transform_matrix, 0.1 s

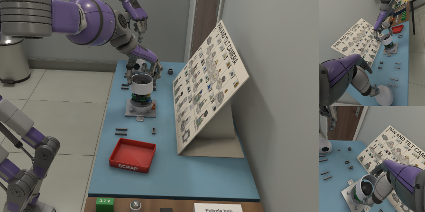R 533 31 118, -1 1 -100, 82 58 0, 66, tips 15 6 125, 24 86 126, 6 86 125, -10 43 56. L 444 290 152, 0 0 -100, -81 58 0, 30, tips 15 -15 125, 15 -78 126, 6 -43 74, -10 -40 66. Base. Camera 721 -887 633, -11 83 -55, 98 17 6
right matrix: -0.577 0.817 -0.015 0.533 0.817 0.577 0.015 0.031 0.021 -0.004 -1.000 0.118; gripper: 0.066; thumb: 0.015 0.006 0.125; index: 0.024 0.086 0.126; middle: 0.006 0.086 0.125; ring: -0.010 0.043 0.056
left matrix: -0.580 -0.815 0.003 0.444 -0.815 0.580 0.003 0.290 -0.004 -0.001 -1.000 0.152; gripper: 0.030; thumb: 0.015 -0.015 0.125; index: 0.015 -0.078 0.126; middle: 0.006 -0.043 0.074; ring: -0.010 -0.040 0.066
base: 0.000 0.000 0.000

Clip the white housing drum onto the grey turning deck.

right matrix: -0.577 0.817 -0.013 0.533 0.817 0.577 0.015 0.031 0.020 -0.002 -1.000 0.106; gripper: 0.051; thumb: 0.017 0.036 0.121; index: 0.023 0.070 0.125; middle: 0.006 0.071 0.122
left matrix: -0.581 -0.814 0.003 0.443 -0.814 0.581 0.003 0.290 -0.005 -0.001 -1.000 0.153; thumb: 0.014 -0.016 0.125; ring: -0.010 -0.040 0.065
